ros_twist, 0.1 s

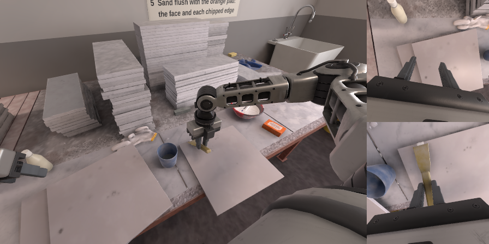R 384 -257 883, -3 0 -100, -5 -100 0, 19. L 426 228 1000, 33 -9 -94, -26 -97 0, 55. Base. Head -27 43. Camera 113 -37 1323, 65 -33 -68, -46 -89 0

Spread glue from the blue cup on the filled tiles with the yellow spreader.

right_twist: {linear: {x: 0.006, y: -0.075, z: 0.001}, angular: {x: 0.00, y: 0.00, z: 0.00}}
right_gripper: {position: 0.000}
left_twist: {linear: {x: 0.000, y: 0.000, z: 0.000}, angular: {x: 0.00, y: 0.00, z: 0.00}}
left_gripper: {position: 0.055}
cmd_vel: {linear: {x: 0.000, y: 0.000}, angular: {z: 0.00}}
head: {pan: 0.00, tilt: 0.00}
